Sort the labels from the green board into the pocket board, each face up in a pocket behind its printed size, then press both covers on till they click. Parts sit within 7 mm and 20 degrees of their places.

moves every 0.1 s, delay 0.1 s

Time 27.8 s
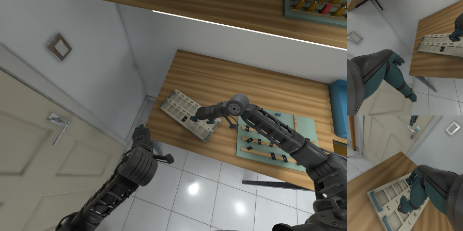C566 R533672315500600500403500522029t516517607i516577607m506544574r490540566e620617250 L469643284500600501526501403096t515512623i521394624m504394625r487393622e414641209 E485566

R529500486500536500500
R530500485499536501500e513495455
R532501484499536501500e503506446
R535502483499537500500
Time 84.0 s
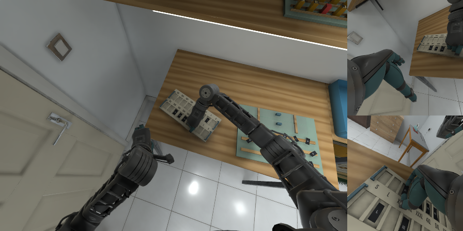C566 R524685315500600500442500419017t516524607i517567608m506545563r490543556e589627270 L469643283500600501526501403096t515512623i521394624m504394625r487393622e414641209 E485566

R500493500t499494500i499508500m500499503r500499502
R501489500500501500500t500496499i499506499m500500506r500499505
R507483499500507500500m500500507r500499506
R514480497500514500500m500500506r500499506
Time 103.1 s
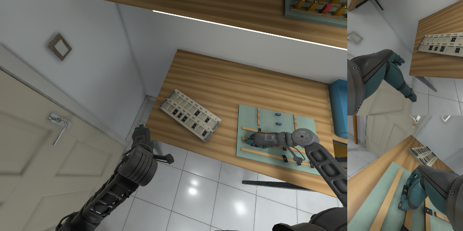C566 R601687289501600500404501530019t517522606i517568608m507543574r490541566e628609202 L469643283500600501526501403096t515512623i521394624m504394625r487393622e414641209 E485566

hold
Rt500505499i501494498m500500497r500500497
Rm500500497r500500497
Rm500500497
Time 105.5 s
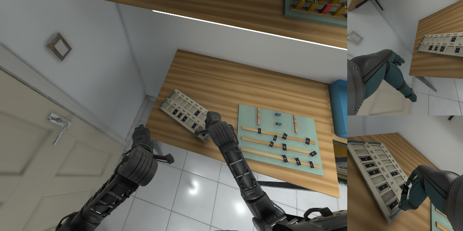C566 R536672313500600499525501597019t517523607i517569608m507544563r490542556e578645211 L469643283500600501526501403096t515512623i521394624m504394625r487393622e414641209 E485566

R459512515501529500500e471503546
R467516512500523500500e478500539
R479517508500515500500e485499527
R489515504500508500500e492499512
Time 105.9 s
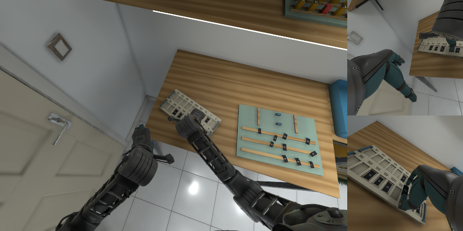C566 R519679320501600500561500579019t517523607i517569608m507544563r490542556e564647233 L469643284499600501526501403096t515512623i521394624m504394625r487393622e414641209 E485566

R496510501
R499505500500501501500
hold
R500500500500500500500
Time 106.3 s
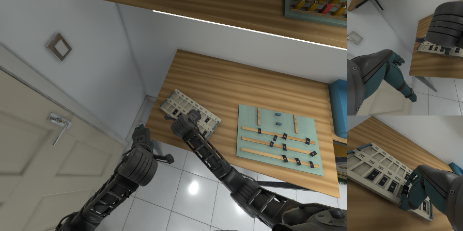C566 R518681320500600500564500577019t517523607i517569608m507544563r490542556e563647234 L469643284500600501526501403096t515512623i521394624m504394625r487393622e414641209 E485566

hold
R501503501500501500500
R502507502500505500500
R502509502499506499500
R501509501
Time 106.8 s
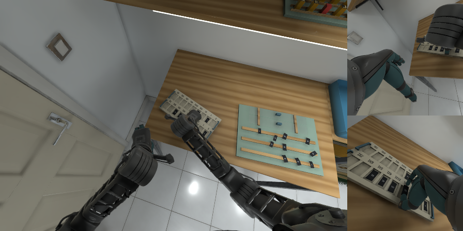C566 R518683320500600500566500575019t517523607i517569608m507544563r490542556e562647234 L469643283500600501526501403096t515512623i521394624m504394625r487393622e414641209 E485566

R500506501500501500500
R501503500
hold
hold
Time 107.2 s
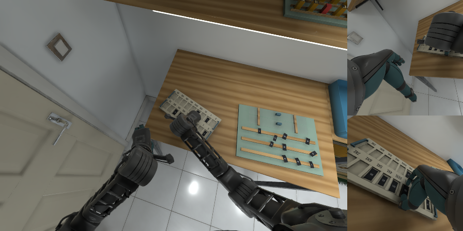C566 R518685321501600499568500573019t517523607i517569608m507544563r490542556e561647234 L469643283500600501526501403096t515512623i521394624m504394625r487393622e414641209 E485566

hold
Rt500503499i500497500
R500499500t501500500i500499500
R500497500t500498500i500502500
R500496500t499495500i499505499
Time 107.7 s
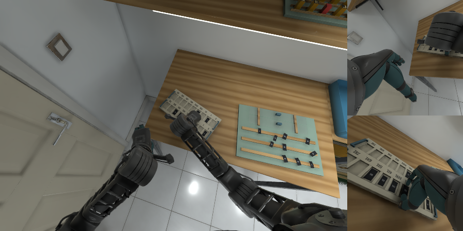C566 R518685320501600499568500573019t517523607i517569608m507544563r490542556e561647234 L469643283500600501526501403096t515512623i521394624m504394625r487393622e414641209 E485566

R500493500501500501500t499494500i499507500m500499503r500499502
R501489499501501502500t499497500m500500506r500499505
R507483498501503503500i500502500m500500506r500499506
R516478496501505503500m500500506r500499506
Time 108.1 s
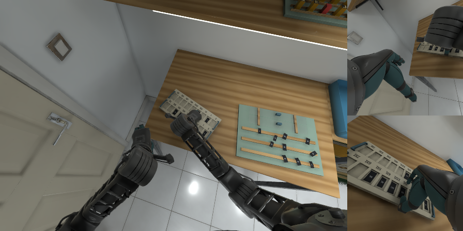C566 R519682320499600500569500573027t516517607i516575608m507544566r490541558e561647234 L469643283500600501526501403096t515512623i521394624m504394625r487393622e414641209 E485566

R532478493502510503500m500499505r500499505
R546482490502515502500
R555489488502518502500r500500502e520500482
R559494487502520502500e520499479
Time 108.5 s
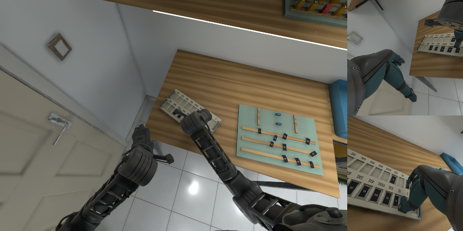C566 R531673318495600503578502562027t516518607i516576608m507543573r490540565e565648229 L469643283500600501526501403096t515512623i521394624m504394625r487393622e414641209 E485566

R561498487502521502500m500501501e518498477
R561500486502521502500e515498477
R561500487502521501500e512497479
R561500487502521501500e510497481
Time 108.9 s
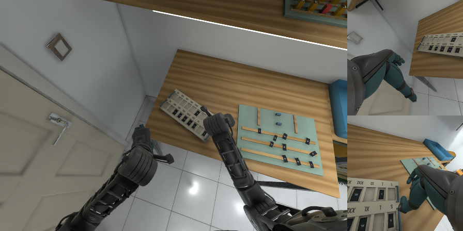C566 R560672311494599509595503532027t516518607i516576608m507544574r490540566e575647217 L469643283500600500526501403096t515512623i521394624m504394625r487393622e414641209 E485566

R561500487502521501500e508497482
R561500486503521501500e506497485
R561500487503521500500e505497488
R560501487503520500500e504498492
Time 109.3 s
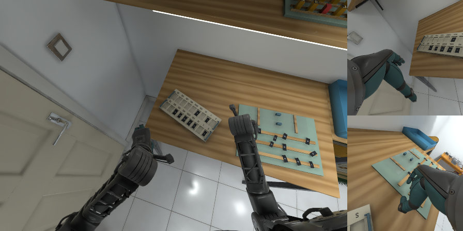C566 R586672305495599515600505501027t516518607i516576608m507544574r490540566e577645210 L469643283500600501526501403096t515512623i521394624m504394625r487393622e414641209 E485566

R560501487503520500500e504499496
R560501486503521500500e504499499
R558504488503520499500e503499502
R553508489503518499500e503500504
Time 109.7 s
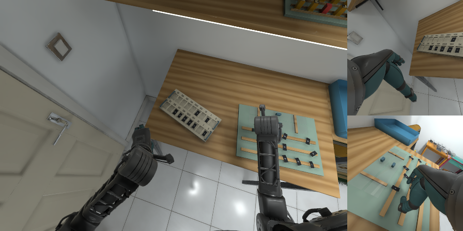C566 R612672300500598520596506471027t516518607i516576608m507544574r490540566e579645209 L469643284500600501526501403096t515512623i521394624m504394625r487393622e414641209 E485566

R542514491503515499500e502500503
R531516493503511499500e508498499
R518515496503506499500e511496495
R508512497502503499500e509497493
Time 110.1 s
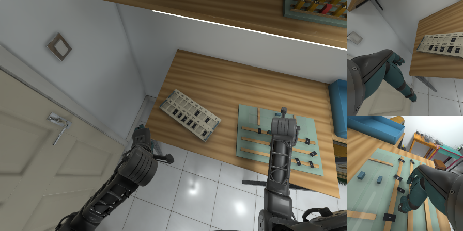C566 R628677296505597523589507454027t516518607i516576608m507544574r490540566e580645209 L469643284500600501526501403096t515512623i521394624m504394625r487393622e414641209 E485566

R502507499e504498496
hold
R500500500
hold
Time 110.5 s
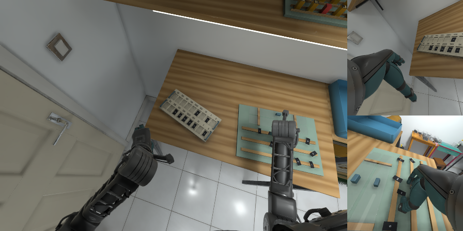C566 R630680296506597525588507452027t516518607i516576608m507544574r490540566e583644208 L469643284500600501526501403096t515512623i521394624m504394625r487393622e414641209 E485566

R500501500t501505500i500495500
R500504502499497499500e506498498
R500508503498495499500t501505499i501495500e513496497
R500511502497495499500i501495500e514495497
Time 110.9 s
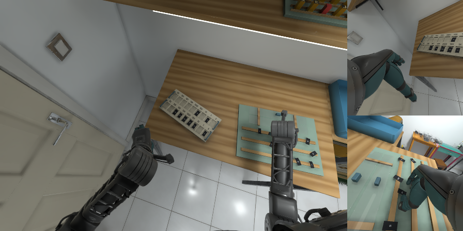C566 R630681296507597524589505455021t517522607i517571608m507544574r490540566e584643207 L469643284500600501526501403096t515512623i521394624m504394625r487393622e414641209 E485566

R500511502e511496499
R500511503e506498501
R501509502t500503500
R500505501
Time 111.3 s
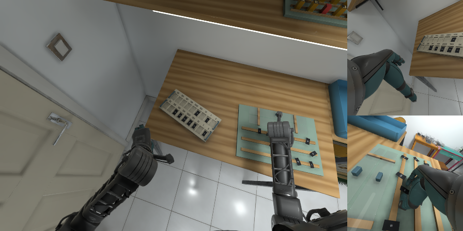C566 R631686297506597522590504457017t517524606i518567608m507544574r490540566e588642207 L469643283500600501526501403096t515512623i521394624m504394625r487393622e414641209 E485566

R500502500t500499500i500499499
Rt500501499i500496498m500500498r500500499
Rt501500500i500499500m499500500r500500501
R500500500500499500500t500504501i500496501
